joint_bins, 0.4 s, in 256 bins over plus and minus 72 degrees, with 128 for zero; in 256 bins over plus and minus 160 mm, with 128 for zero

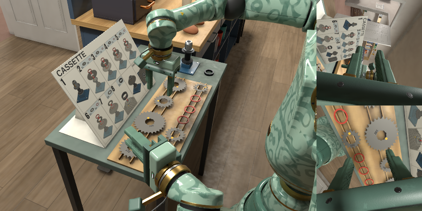R joints 97 -3 -89 65 -125 111 -53, 502 56 194, 0 0 -100, 100 -9 0, 60. L joints -7 29 34 129 -107 56 39, 444 353 279, 89 -46 -1, 0 -1 100, 24. Torso joints 367. Base. Camera 225 728 734, 30 -71 -64, -92 -40 1

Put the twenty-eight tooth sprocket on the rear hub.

128 128 128 129 128 128 128 140 128 128 129 129 128 128 128 56 128 161 122 128
